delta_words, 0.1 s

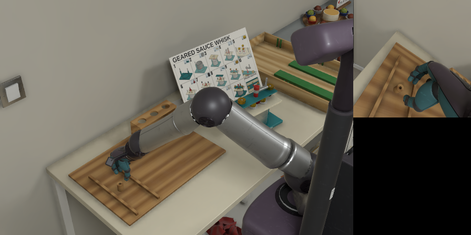R -202 1161 1170, 1 100 0, -64 1 77, 34, tips 15 23 124, 23 71 125, 6 72 125, -10 40 66, -22 39 59. Base. Camera 1248, -1 62 79, 100 1 0

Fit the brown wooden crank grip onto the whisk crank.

R left 10 down 15 near 7 tipaway 0 open 1t500500500i500500500m500500500r500499500l500500500 B500500500
